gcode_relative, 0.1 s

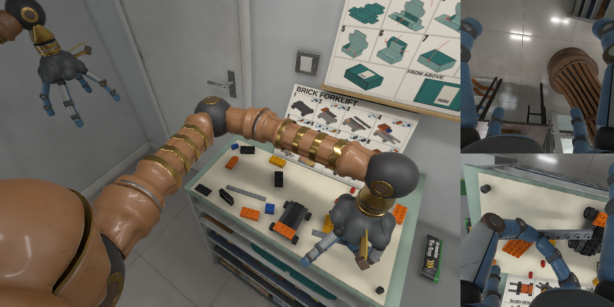R 102 -764 124, 0 0 -100, 100 9 0, 2, tips 0 -11 163, 127 0 172, 0 11 163, -121 0 174. L 745 -119 335, 0 0 -100, 0 -100 0, 195, tips 0 110 179, 110 0 179, 0 -110 179, -110 0 179. Base. Camera -73 -448 748, 69 -14 -71, -29 -95 -9

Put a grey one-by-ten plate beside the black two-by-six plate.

T1 G91 G1 X4.2 Y0.8 Z6.0 A-0.1 B0.0 C4.9 S0.0
